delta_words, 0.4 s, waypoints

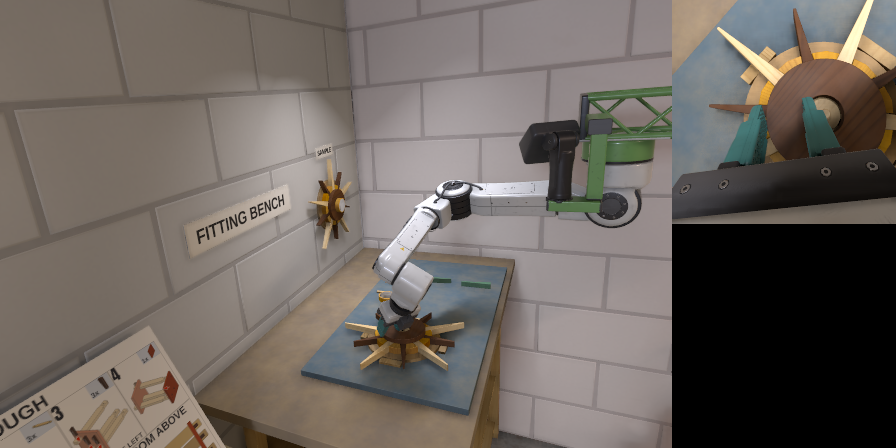R 90 607 1028, -23 81 54, 92 0 40, 40. Base. Camera 679, -3 28 96, 100 9 0

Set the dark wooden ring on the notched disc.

R down 2 close 39 B500500500
